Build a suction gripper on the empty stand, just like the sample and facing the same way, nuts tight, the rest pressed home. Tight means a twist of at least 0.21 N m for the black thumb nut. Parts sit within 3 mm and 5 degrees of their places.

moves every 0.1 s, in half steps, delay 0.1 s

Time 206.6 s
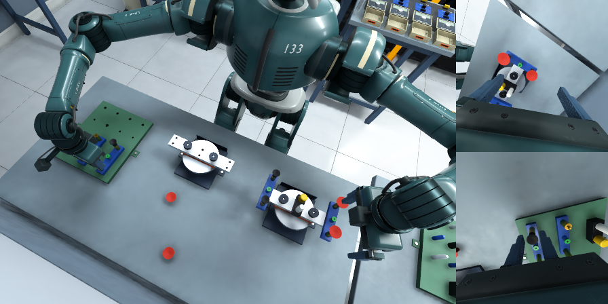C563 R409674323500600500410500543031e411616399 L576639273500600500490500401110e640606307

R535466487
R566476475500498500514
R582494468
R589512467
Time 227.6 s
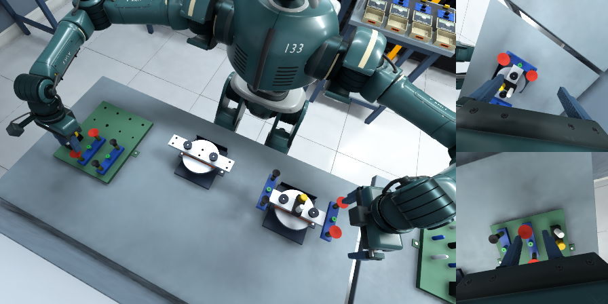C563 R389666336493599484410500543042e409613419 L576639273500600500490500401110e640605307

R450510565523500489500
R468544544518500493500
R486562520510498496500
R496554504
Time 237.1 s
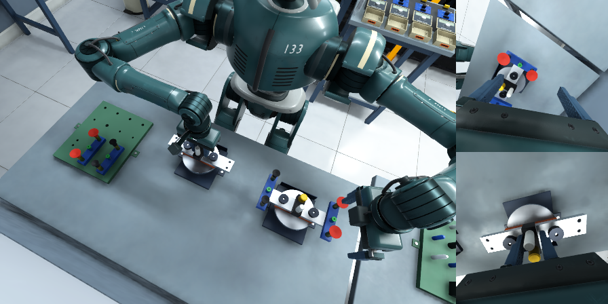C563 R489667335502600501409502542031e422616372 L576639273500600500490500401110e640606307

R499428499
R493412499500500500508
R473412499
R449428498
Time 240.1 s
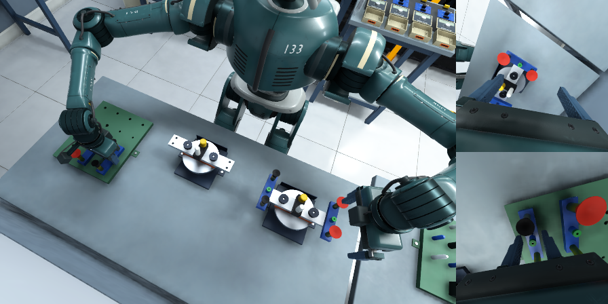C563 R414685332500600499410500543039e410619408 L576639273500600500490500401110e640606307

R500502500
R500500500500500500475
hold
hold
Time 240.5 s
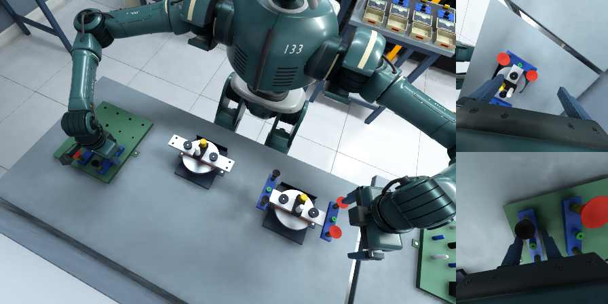C563 R414686332500600499410500543038e410620407 L576639273500600500490500401110e640606307

hold
hold
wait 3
R501492499
R506482500
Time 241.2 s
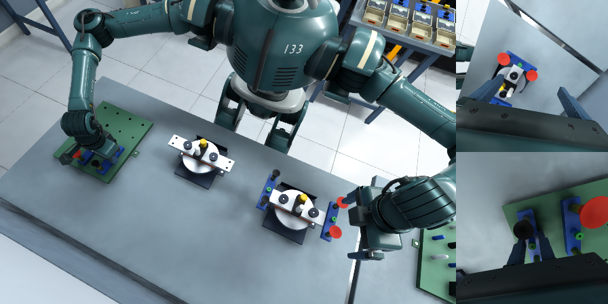C563 R414686333500600500410500543025e410620407 L576639273500600500490500401110e640606307

R518468501
R538458507500500500500
R562456514
R581458518
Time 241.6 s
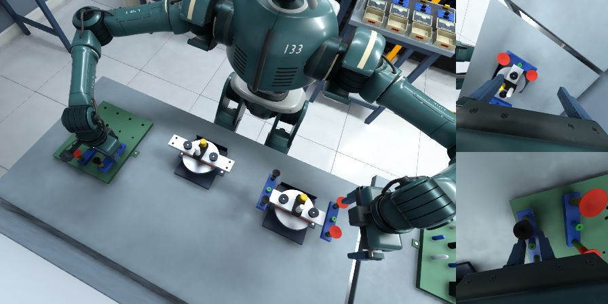C563 R418681333499600500410500543025e409618408 L576639273500600500490500401110e640606307

R591458519
R593460519
R593462519
R593462519500498500500e503484472
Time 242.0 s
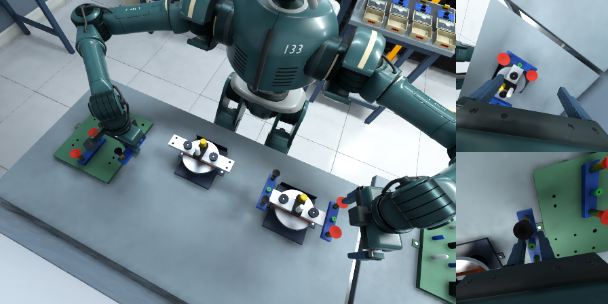C563 R437672338499600500410499543025e409616408 L576639273500600500490500401110e640606307

R593462519
R589464518
R578470515
R562480514
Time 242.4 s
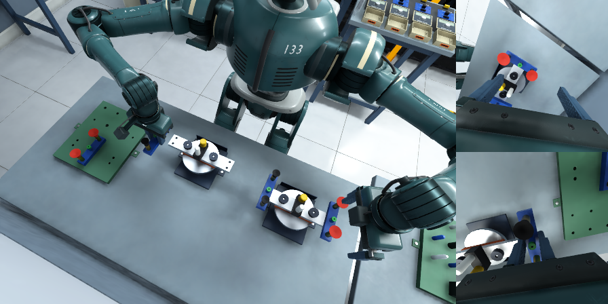C563 R458664342499600500409499542025e410614400 L576639273500600500490500401110e640606307

R541494510501498499500
R521508504
R510516501
R503514500
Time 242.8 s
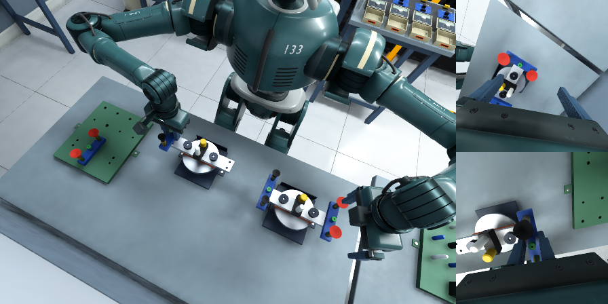C563 R467662344499600501409499541025e412614394 L576639273500600500490500401110e640606307

R500508500
hold
hold
hold
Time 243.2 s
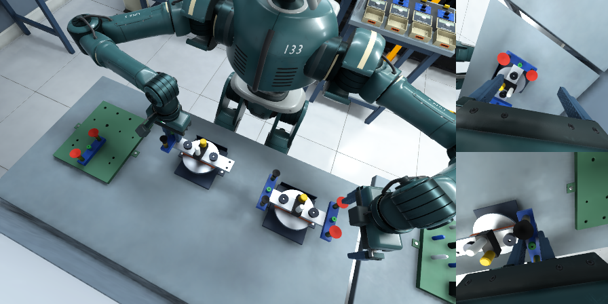C563 R468664344500600501409499541025e412615394 L576639273500600500490500401110e640606307

hold
R500500500
R500502500
R500506500499502501500
R499506501
R499506501499500499500
R500508500
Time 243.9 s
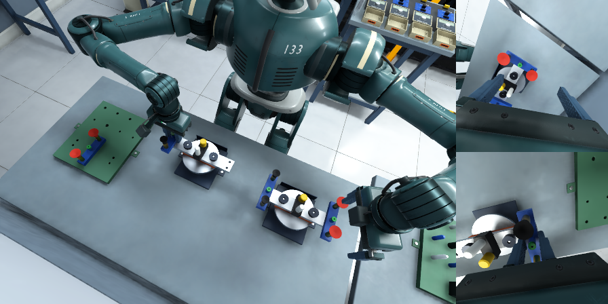C563 R468665344499600500409499542025e412615394 L576639273500600500490500401110e640606307

R500508500
R500508500
R500508500
R500510500
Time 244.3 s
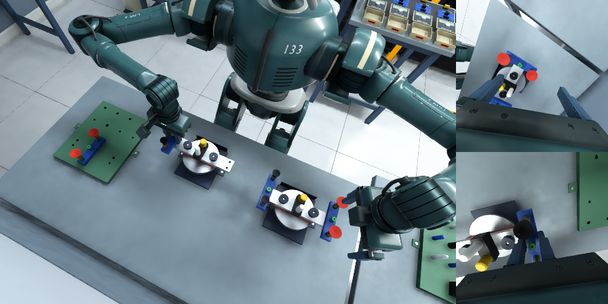C563 R468667344500600500409500542025e412616395 L576639273500600500490500401110e640606307

R500510500
R500508500
R500512500
R500518500
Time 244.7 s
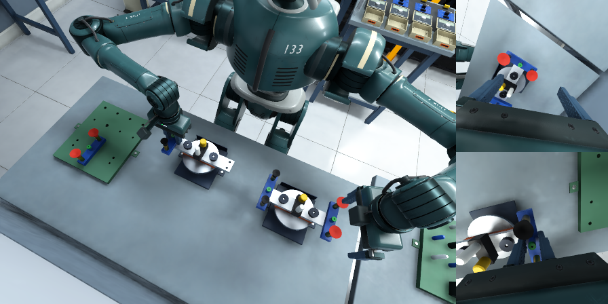C563 R468669344500600499409500542025e412617395 L576639273500600500490500401110e640606307

hold
R501518499
hold
hold
R500510500
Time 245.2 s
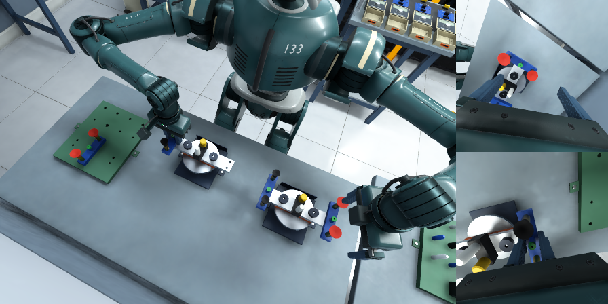C563 R468669344500600499409500542025e412617395 L576639273500600500490500401110e640606307

R500504500
R501500499
R501496499
hold
hold
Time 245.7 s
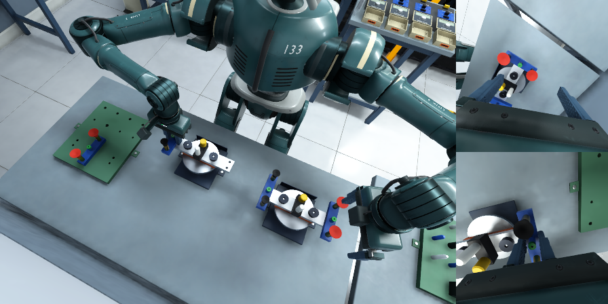C563 R468669344500600499409500542025e412617395 L576639273500600500490500401110e640606307

R500498500
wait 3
R500500500500500500510
hold
hold
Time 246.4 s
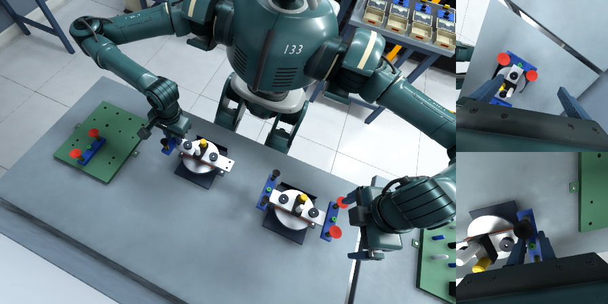C563 R468669344500600499409500542031e412617396 L576639273500600500490500401110e640606307

hold
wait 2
R500480500
R501456499
R501432499
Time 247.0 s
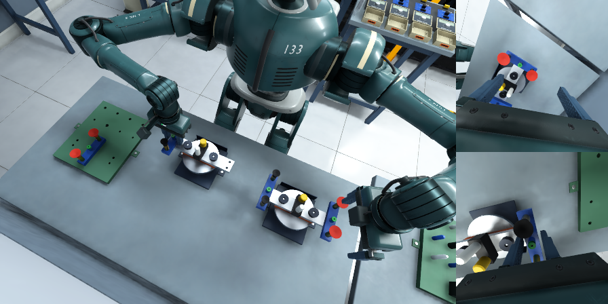C563 R467667344500600499409500542035e412616395 L576639273500600500490500401110e640606307

R496416499500500500504
R473418499
R448432499
R424472498503500500500
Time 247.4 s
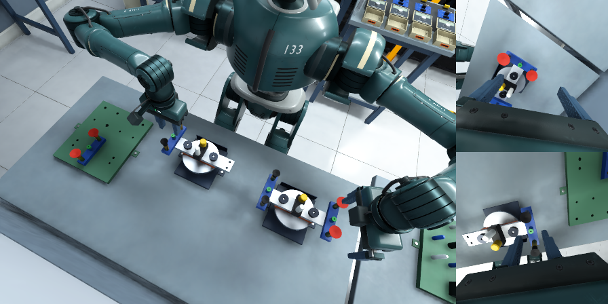C563 R464649344500600499409500541039e411608398 L576639273500600500490500401110e640606307

R409510495
R404530495
R402532496
R402532496
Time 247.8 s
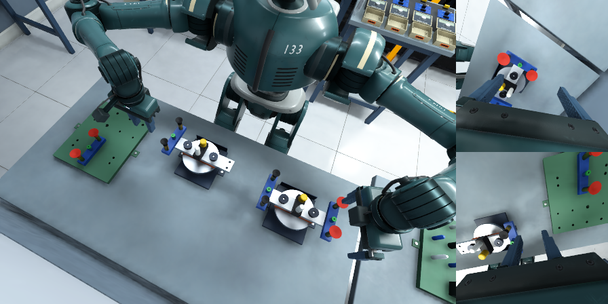C563 R447650343500600500409500541039e409610407 L576639273500600500490500401110e640606307

R404534495
R404534495
R404532495
R404532495500500500500
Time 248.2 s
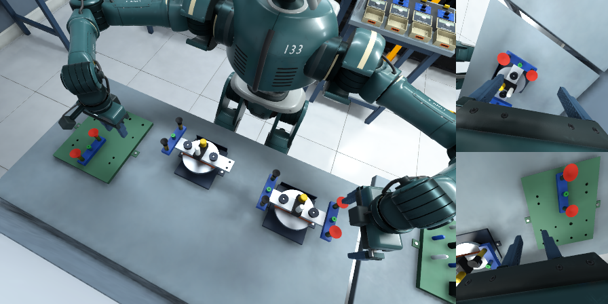C563 R425657342500600500409500541039e409612415 L576639273500600500490500401110e640606307

R405536494e500502503
R414548494e500504494
R426558495501500501500
R450564496
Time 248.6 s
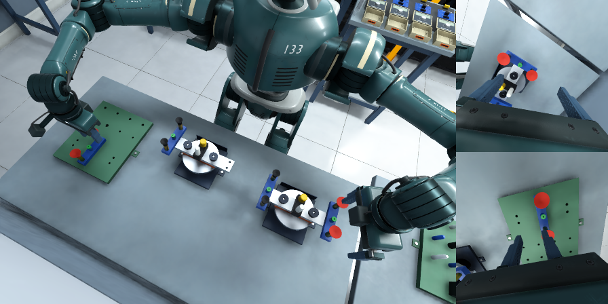C563 R404665341500600500409500542039e409613416 L576639273500600500490500401110e640606307

R475562497
R490550499
R499532499
R501516499
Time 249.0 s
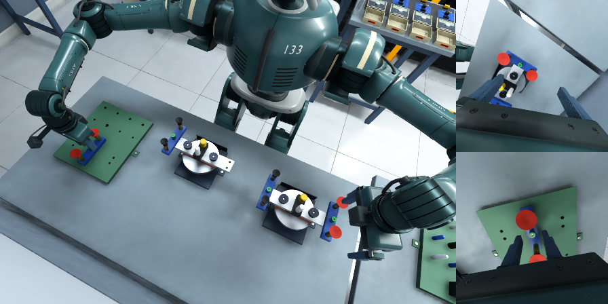C563 R397678340500600501409499541039e409617414 L576639273500600500490500401110e640606307

hold
R500500500
hold
hold
R500514500
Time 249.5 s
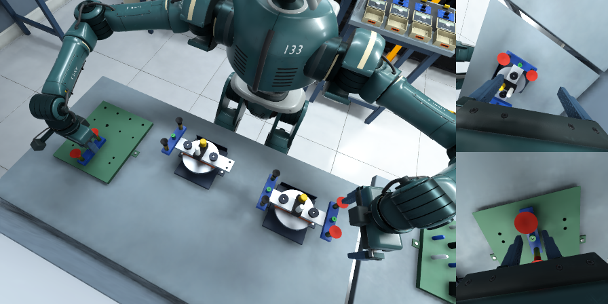C563 R397680340499600501409499542039e409618414 L576639273500600500490500401110e640606307

R499530501497500500500
R499530501
R499520501
R500510500
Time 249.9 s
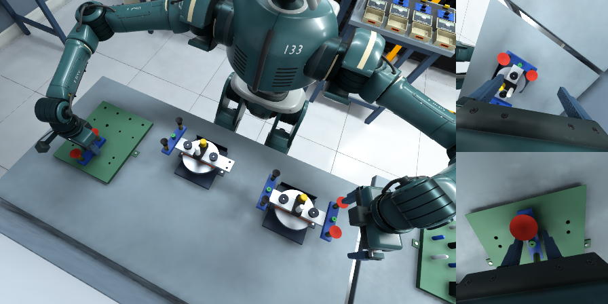C563 R397685340500600499409500542039e409619415 L576639273500600500490500401110e640606307

hold
hold
R500500500500500500475
hold
hold
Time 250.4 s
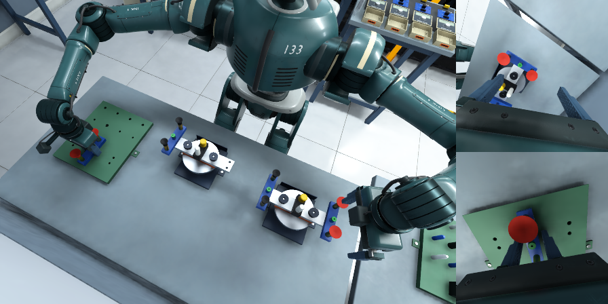C563 R397686340500600499409500542036e409619415 L576639273500600500490500401110e640606307

hold
hold
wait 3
R500492500
R501480499
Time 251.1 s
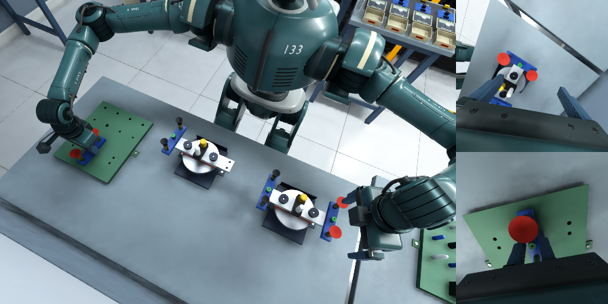C563 R397686340500600500409500542025e409619414 L576639273500600500490500401110e640606307

R501458499
R503440500
R517420497
R534412494
